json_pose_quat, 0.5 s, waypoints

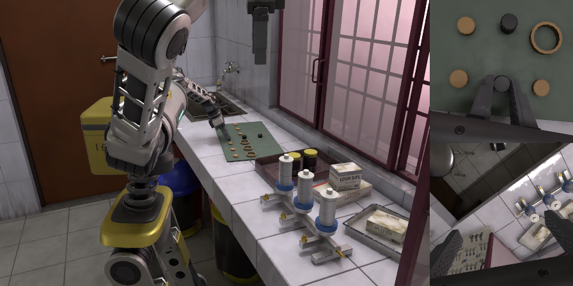R 303 -157 1396, 0 0 -100, 0 100 0, 110. L 202 731 853, 43 4 -90, 10 -99 0, 21. Base. Camera 267 -850 1506, -7 91 -40, 100 6 -4
{"right": {"position": [0.303, -0.157, 1.396], "rotation": [0.000, 0.000, -1.000, 0.000], "gripper": 0.110}, "left": {"position": [0.202, 0.731, 0.853], "rotation": [0.011, -0.973, -0.049, -0.224], "gripper": 0.021}, "base": [0.000, 0.000, 0.000]}

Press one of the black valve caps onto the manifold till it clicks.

{"left": {"position": [0.202, 0.731, 0.903], "rotation": [0.011, -0.973, -0.049, -0.223], "gripper": 0.010}}
